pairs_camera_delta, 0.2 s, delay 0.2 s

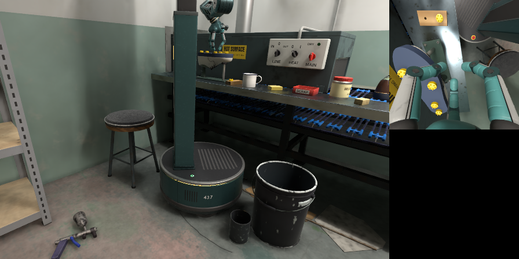R 133 -530 1435, -3 93 37, -99 1 -12, 36, tips 0 -26 152, 23 13 152, -23 13 152. Base. Camera 910, 3 -93 -35

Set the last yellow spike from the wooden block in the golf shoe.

position x=+56 y=+91 z=-29 rotation rx=+1.8 ry=-9.3 rz=-4.1 grip=+1 thumb thumb_x=+0 thumb_y=+0 thumb_z=+0 index index_x=+1 index_y=+0 index_z=+0 middle middle_x=+0 middle_y=+0 middle_z=+0 | base forward=+0 left=+0 turn_left=+0.0
